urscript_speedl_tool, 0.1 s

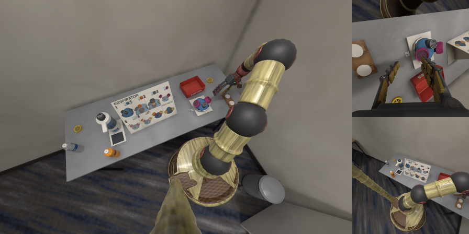R 352 798 576, -43 89 -15, -88 -45 -15, 68. Base. Camera 935, 0 91 41, 100 0 0

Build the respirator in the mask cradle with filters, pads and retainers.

speedl(in_tool([-0.062, -0.194, -0.063, 0.70, -0.24, 0.83]), a=5)
rq_move(124)
set_base([0.000, 0.000, 0.00])
